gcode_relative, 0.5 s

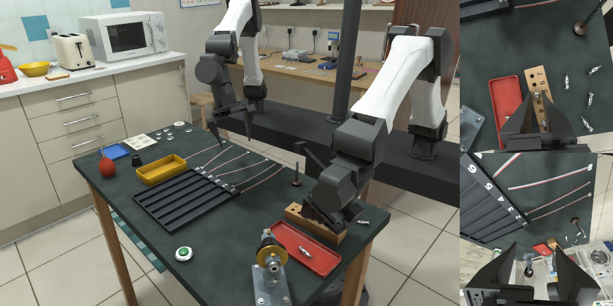R 424 -81 935, 20 47 -86, -79 60 15, 75. L 461 171 845, -6 -34 -94, -98 19 -1, 21. Camera 978 446 1311, -62 -62 -47, -68 73 -5

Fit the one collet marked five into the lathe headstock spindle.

T2 G91 G1 X0.3 Y-1.1 Z-1.7 A-0.1 B0.0 C0.0 S10.3
